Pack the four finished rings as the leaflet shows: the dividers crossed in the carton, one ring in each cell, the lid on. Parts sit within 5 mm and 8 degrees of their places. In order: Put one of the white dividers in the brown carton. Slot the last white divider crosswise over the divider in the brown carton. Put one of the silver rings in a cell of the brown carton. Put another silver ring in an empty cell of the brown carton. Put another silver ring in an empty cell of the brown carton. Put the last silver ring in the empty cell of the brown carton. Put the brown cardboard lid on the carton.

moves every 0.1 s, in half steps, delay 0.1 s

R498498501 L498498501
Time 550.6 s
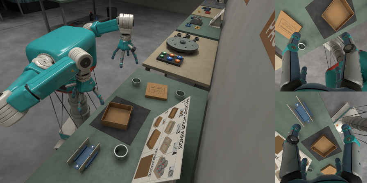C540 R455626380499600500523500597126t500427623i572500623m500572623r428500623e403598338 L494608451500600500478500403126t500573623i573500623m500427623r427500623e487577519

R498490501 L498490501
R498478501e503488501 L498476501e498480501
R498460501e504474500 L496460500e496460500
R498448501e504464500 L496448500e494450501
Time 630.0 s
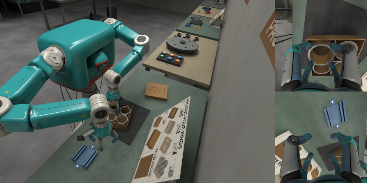C540 R477649342501600500504500600070t500458623i541500623m500542623r459500623e407592325 L481673418501600500583499556061t500538623i538500623m500463623r463500623e518595474

L500510500
L500506500
L498502501
hold
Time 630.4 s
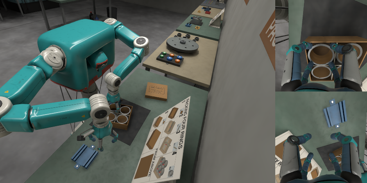C540 R477649342501600500504500600070t500458623i541500623m500542623r459500623e407592325 L481676418501600500583499556061t500538623i538500623m500463623r463500623e518596474

hold
L498498501t500493498i491500498m500509498r509500498
Lt500499500i500500501m500500501r501500500
L497490504t500502500i501500500m500499500r499500500
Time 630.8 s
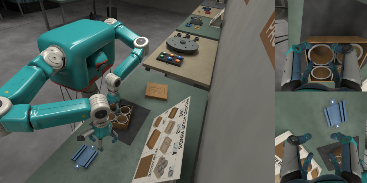C540 R477649342501600500504500600070t500458623i541500623m500542623r459500623e407592325 L481676418500600500583499557062t500538623i538500623m500463623r462500623e518597474

L497476504t500501500i501500500m500499500r499500500
L508456511t500501500i501500500
L528442523t500504500i505500500m500495500r495500500
L550446541500502500500t500513500i513500500m500486500r487500500
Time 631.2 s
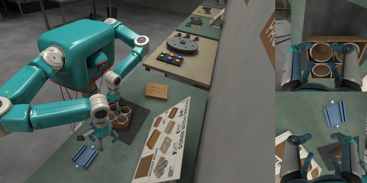C540 R477649342501600500504500600070t500458623i541500623m500542623r459500623e407592325 L482670420501600500583499556065t500540623i539500623m500462623r461500623e521591477

L564468556500506500500t500520500i521500500m500479500r479500500
R509496518 L566484560498514501500t500524500i526500500m500474500r474500500
R527496547 L558494553497526499500t500521500i523500500m500477500r478500500
R545496571501502502500 L552496547497534499500i514500499m500485499r486500499
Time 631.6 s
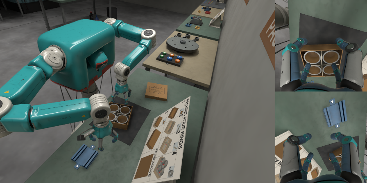C540 R479649345501600500504500600070t500458623i541500623m500542623r459500623e411594325 L495665431500600499587500550113t500564624i563500624m500438624r437500624e532587491

R555496586504506500500 L553498544496536500500i506500499
R559496593511512499500 L554498546496536500500
R560496595517520498500 L551496548496536500500
R559496593521524498500 L550496546495536498500
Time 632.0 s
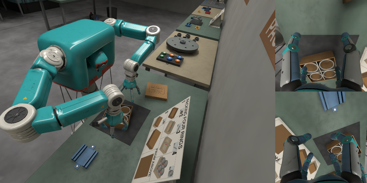C540 R491649364501600505511495599070t500458623i541500623m500542623r459500623e429602327 L507665441500600496597501525126t500573623i572500623m500428623r428500623e538586505

R559496593522526499500 L551496545496536497500
R559496593523526501500 L550496546496536497500
R559496593523524501500 L550496546495536498500
R559496593523524501500 L550498546495536498500e508490561
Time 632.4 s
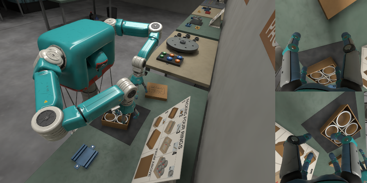C540 R504650384503598522530478593070t500458623i541500623m500542623r459500623e445609335 L518665451499600493600501498126t500573623i573500623m500427623r428500623e541585520

R559496593523524501500 L551496545496536497500
R558496591522524504500 L551496543496536497500
R559496593522524504500 L549496544495536496500
R560496595523524506500 L550496546495536496500
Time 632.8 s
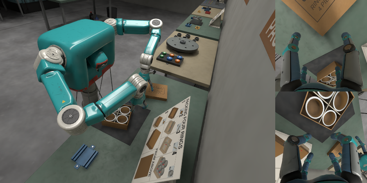C540 R518649404506593537546465581070t500458623i541500623m500542623r459500623e459615345 L529665460498599490596499472126t500573623i573500623m500427623r428500623e542583533

R559496593524524507500 L552496547495536496500
R559496593524522507500 L551498545494536497500
R559496593524522507500 L551496545494536497500
R559500593524522507500e545510567 L550496546495536496500
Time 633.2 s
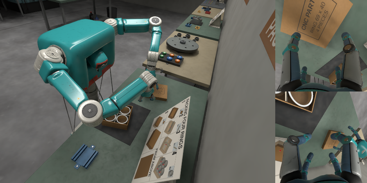C540 R531650425508585551561455565070t500458623i541500623m500542623r459500623e470619360 L540665470498599486585495448126t500573623i573500623m500427623r428500623e541583545

R560506590525520509500 L550498546494536494500
R562524585524520510500 L551500545494536494500
R562546573525520512500 L551502548494536494500
R559558559521516509500 L550506546495530496500
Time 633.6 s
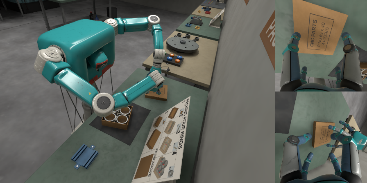C540 R544654444511576564574451546070t500458623i541500623m500542623r459500623e478623376 L551665480497598483568489428126t500573623i573500623m500427623r428500623e538584555

R550562546512510505500 L551510543498520496500
R532546530505506502500 L539510534498512496500
R514520513 L517504518
hold
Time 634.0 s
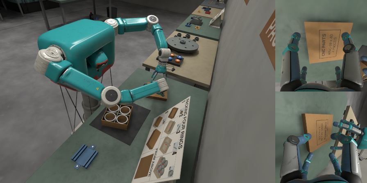C540 R554665453512571570579451537070t500458623i541500623m500542623r459500623e480625389 L560668488497598481557486419126t500573623i573500623m500427623r428500623e537586560

R498496496499500498500
hold
hold
hold
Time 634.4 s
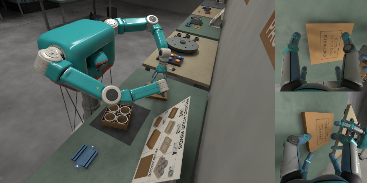C540 R554665453512571570578450537070t500458623i541500623m500542623r459500623e480625388 L560668488497598481557486419126t500573623i573500623m500427623r428500623e537586560

hold
hold
R497524504 L496520500e504508491
R497550506 L491544500501498502500e507518487
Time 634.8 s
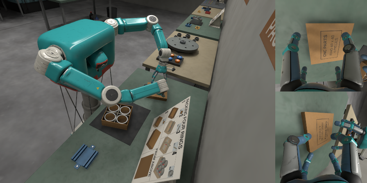C540 R554666452513571570578450537070t500458623i541500623m500542623r459500623e480625389 L560668488497598481557486419126t500573623i573500623m500427623r428500623e537586559

R497562511 L491554500
R499556514 L495548498
R501540518 L496534493
R501522520 L494522489
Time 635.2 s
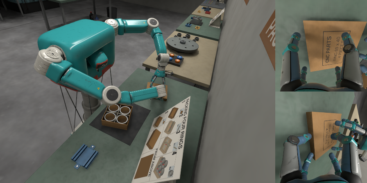C540 R553679455512571570578450537070t500458623i541500623m500542623r459500623e479629396 L559679488496598482558487420126t500573623i573500623m500427623r428500623e538592556

R502508521 L493508483
R502500521 L495500482
R500498516 L497496486
R498496513502500499500 Li497500501m500502501
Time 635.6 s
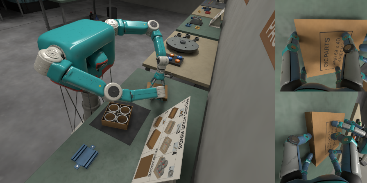C540 R554681458513571569579450537070t500458623i541500623m500542623r457500623e480628400 L558682485497598482558488420126t500573623i576500622m500425622r428500623e539593554

hold
Rr502500500 Li495500502m500505502
R498492513r503500500 L495490491i494500502
R496474514 L496472488i493500503m500506503
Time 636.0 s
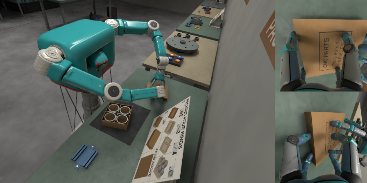C540 R554681458513571569579450537070t500458623i541500623m500542623r457500623e480628399 L558682485497598482558488420126t500573623i576500621m500424622r428500623e539593554

R495450512 L495450487i493500503m500506503
R488426504t500502500 L487426480i492500504m500507503
R478414498r505500500e496488443 L478416471m500508503
R462426480 L463426456i491500504m500509503
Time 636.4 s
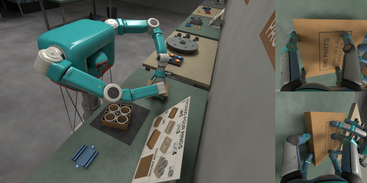C540 R553671457513572568579451537071t500457623i541500623m500542623r456500623e480626390 L557671484497598483558488420126t500573623i576500622m500424622r428500623e539587555

R447444465t500504500i495500500m500496500 L446444443i490500504m500509503
R437466454t500507499i490500498m500490499r510500499 L435466430i490500504m500510503e510484456
R432480450 L431482426i489500504e512490439
R430490447t500505499i496500499m500495499r508500499 L430490424m500510504
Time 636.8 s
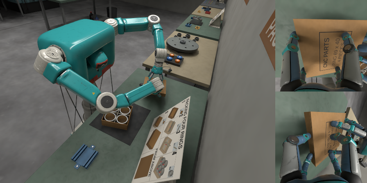C540 R543662446513572568579451537065t500457623i535500622m500536623r456500623e472629372 L547663473497598483558488420126t500573623i576500622m500425622r428500623e540582547

R431494448t500504500i502500501m500501500r506500500 L430492424i488500504m500511504
R431494448t500502500i504500501m500504501r505500500 L428492425
R431494448i504500501m500505501r504500500 L428492425496502500500i488500504m500512505
R433494447t500501500i504500500r503500500 L428494425i487500504m500512505
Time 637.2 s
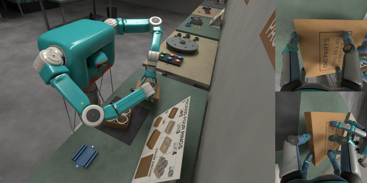C540 R529662432513572568579450537065t500457623i535500622m500535623r456500623e460633357 L533662459497598483558488420126t500573623i575500622m500425622r428500623e542583533

R432494446m500503500 L428494425m500513505
R430494447r502500500 L428492425e492502418
R430496447e428498450 L428492425i486500504e488500414
R430496447t500504500i498500500m500499500r505500500 L428494425m500513505
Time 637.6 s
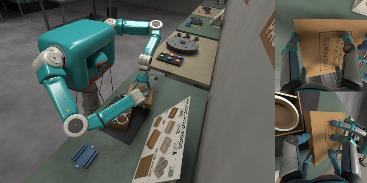C540 R515662419513572568579450537069t500456623i538500622m500539623r455500623e445634345 L519663445497598483558488419126t500573623i575500622m500426623r428500623e541584517

R433494447504500500500t500505500i497500500m500497500r507500500 L431492426i486500505
R431498448t500508499i494500499m500494499r510500499 L429496427m500514504
R432496446 L431494426i485500505m500514504
R432500446t500507500i497500500r509500500 L431496426m500514504
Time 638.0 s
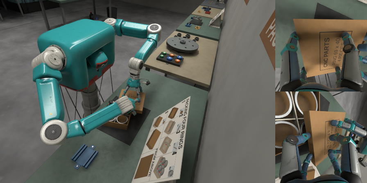C540 R501662405514572568579451536066t500456623i535500622m500535622r455500623e428631336 L506663431497598483558488419126t500573623i574500622m500426623r428500623e536586500

R434504449t500505500i501500500m500501500r507500500 L432502428
R439510454t500504500i503500501m500503501r505500500 L434508433i484500505m500514504
R448514462i504500501m500504501r504500500 L444510442
R467508481t500503500i504500500m500504500r503500500 L465506460
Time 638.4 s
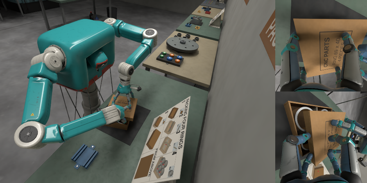C540 R488664392513572568579451536066t500456623i535500622m500535623r456500623e412627332 L493665418497598483558488419126t500573623i574500622m500427623r428500623e528590485

Ri503500500m500503500 L485498481
Ri503500500m500503500r502500500 L495494491496502502500i483500506m500514505
Ri501500500m500501500r504500500
Rt500506500i497500500m500497500r507500500 Li482500506
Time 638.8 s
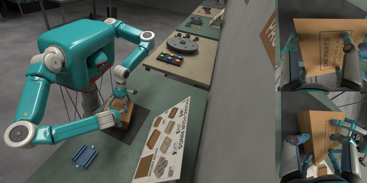C540 R486665389513572568579451536070t500455623i538500623m500539623r455500623e410627332 L490666416497598483557488419126t500573623i574500622m500427623r428500623e527590484

R498496513502500499500t500509499i493500499m500493499r511500499
R499494519497502504500 L498496496491502505500
R499492523495502507500 L501500502487504509500
R501496522499502507500t500507500i499500500m500499500r509500500 L500502500489504508500i482500505
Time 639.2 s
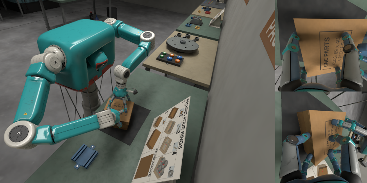C540 R486665390512574566580454537064t500456623i533500622m500533622r455500622e412626332 L490666416495598481557487419126t500572623i574500623m500427623r428500623e529592486

R500502516502500504500t500505500i503500501m500503501r507500500 L497502495494502506500i481500505m500514504
R495504512t500504500i504500501m500504501r505500500 L493500490
R495502512i505500501m500505501r504500500 L493500490
R494500510t500503500m500504500 L491498487i482500505
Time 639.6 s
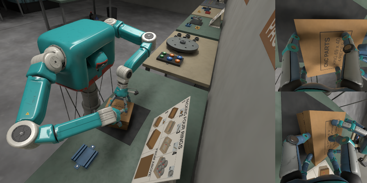C540 R486666390511575565582456537066t500456623i535500623m500535623r455500622e412626332 L490668417492597479557487419126t500572623i573500623m500428624r428500623e529593488

R490500507i503500500m500503500r503500500 L488496486
R490506507505500497500m500502500 L488498486497500499500m500512504
R493512508506500494500t500504500i500500499m500499500r505500500 L489504488500500496500
R496518509508500494500t500506500i497500500m500497500r507500500 L492512489502502495500e484500479
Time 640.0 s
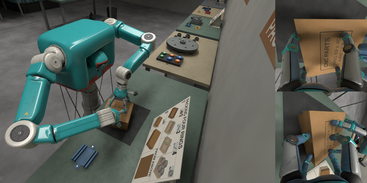C540 R485667390512575565581455537070t500455623i538500623m500539623r455500622e410627332 L490669416493598479557487419126t500572624i573500623m500428623r428500623e528594485

R497522511508500494500t500507499i495500499m500495499r509500500 L493516490500502496500
R499522512t500508500r510500500 L495516491m500512503
R500516513t500507500i498500500r508500500 L497514490m500511503
R500510513t500505500i501500501m500501501r506500500 L495510491
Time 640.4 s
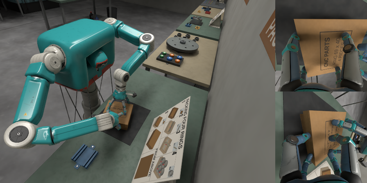C540 R484672389514573567580452536065t500456623i534500622m500534622r456500623e408629333 L490673416496598482556487418126t500572624i573500623m500428623r428500623e526595484

R500506513i503500501m500503501r505500500 L495504491
Rt500504500i504500501m500504501r504500500
Rt500503500r503500500
Ri503500500m500503500 Lm500510503
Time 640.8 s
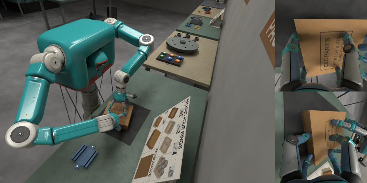C540 R485674389514573567580452536068t500455623i537500623m500537623r456500623e409630334 L490675416496598481556487418126t500572624i573500623m500428623r428500623e526596484

Rr502500500
R499500512 L494496492
R496500502t500502500i503500500m500503500r501500501 L496496502
R494494492t500499500i506500500m500506500r498500501 L499492512
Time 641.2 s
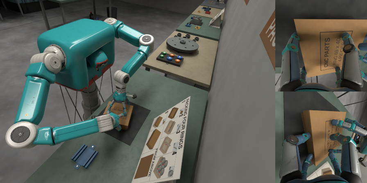C540 R485674389514573567580452536070t500455623i539500623m500539623r456500622e408630334 L490675417496598481556487418126t500572623i573500623m500429623r428500623e526596484

R493476483t500497500i508500500m500508500r497500500 L501472520m500508503
R493452474i507500500 L502448524m500503502
R491432471r498500500 L504430528i496500501m500494498
R491420466 L506422536i508500498m500491497
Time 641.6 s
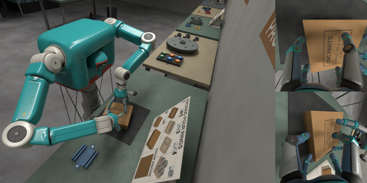C540 R484667385514572568580451535080t500453623i546500623m500546623r453500623e406625331 L490668421495598480556486418123t500572624i557500628m500436626r428500623e530590489

R488426452 L509426550i514500496
R486440440 L511440562i514500496
R487452439 L512452564502500499500e523460556
R490462448 L509462554e517466548
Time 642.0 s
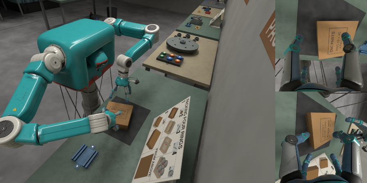C540 R481653374514572568580451535081t500453623i547500623m500547623r453500623e402616328 L492655432495598480556486418126t500572624i569500624m500428624r428500623e535580500

R493478470 L505478531i502500499e508480527
hold
L498496501
hold
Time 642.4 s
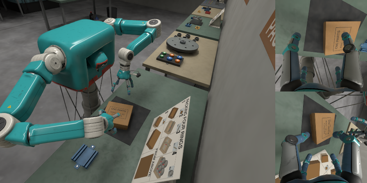C540 R480650369514572568580451535081t500453623i547500623m500547623r453500623e401614328 L493651438496598480556486418126t500573623i572500623m500428624r428500623e536577503

hold
R498496501
hold
hold
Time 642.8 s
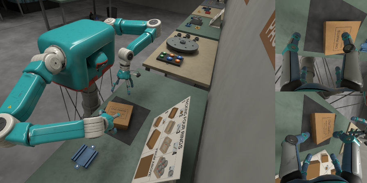C540 R480650369514572568580451535081t500453623i547500623m500547623r453500623e401614328 L493651438496598480556486418126t500573623i572500623m500428624r428500623e536577503

hold
hold
hold
hold
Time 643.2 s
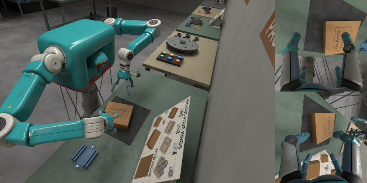C540 R480650369514572568580451535081t500453623i547500623m500547623r453500623e401614327 L493651438496598480556486418126t500573623i572500623m500428624r428500623e536577503

hold
hold
hold
hold
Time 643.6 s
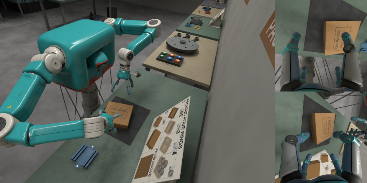C540 R480650369514572568580451535081t500453623i547500623m500547623r453500623e401614327 L493651438496598480556486418126t500573623i572500623m500428624r428500623e536577503

hold
hold
hold
hold
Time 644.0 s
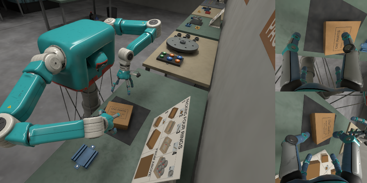C540 R480650369514572568580451535081t500453623i547500623m500547623r453500623e401614327 L493651438496598480556486418126t500573623i572500623m500428624r428500623e536577503

done
